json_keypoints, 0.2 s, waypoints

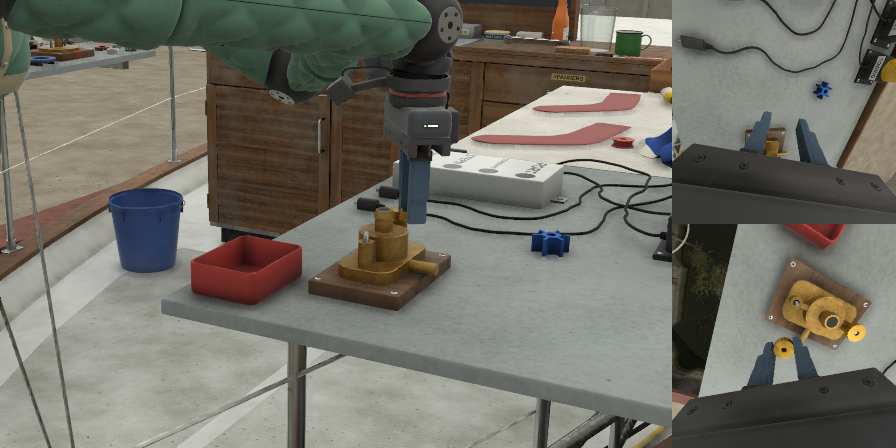R 799 -61 111, -1 0 -100, -51 86 1, 25. L 752 186 160, 36 -4 -93, 92 -19 36, 36. Camera 1071 -1118 424, -31 90 -29, 94 33 2
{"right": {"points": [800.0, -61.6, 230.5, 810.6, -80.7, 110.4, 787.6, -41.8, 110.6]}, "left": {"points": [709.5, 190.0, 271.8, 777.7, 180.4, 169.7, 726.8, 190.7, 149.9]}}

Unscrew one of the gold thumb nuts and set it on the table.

{"right": {"points": [849.2, -39.5, 225.6, 850.3, -49.7, 105.6, 848.2, -29.6, 105.6]}, "left": {"points": [709.8, 190.5, 271.6, 777.9, 180.8, 169.4, 727.1, 191.1, 149.6]}}
